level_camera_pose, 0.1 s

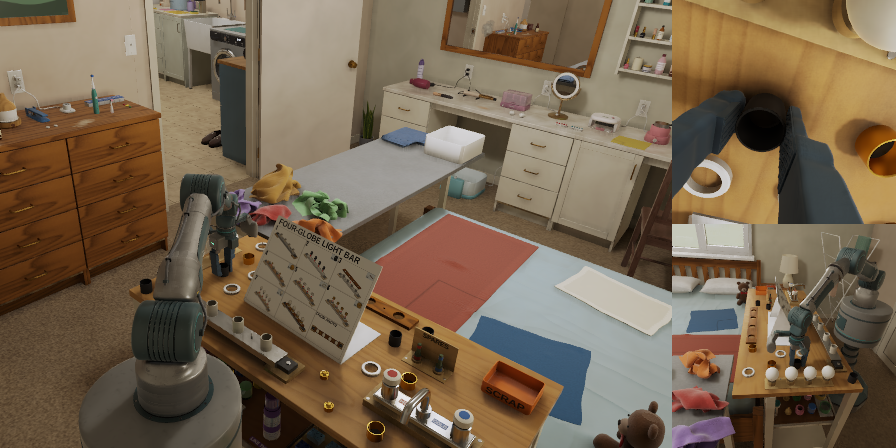R -305 1045 1610, 0 100 1, 62 -1 78, 36. Base. Camera 1863, 3 46 89, 100 -7 0
R424761653500600501562499578036 B500500500

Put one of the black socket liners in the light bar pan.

R424759652500600500562499578030
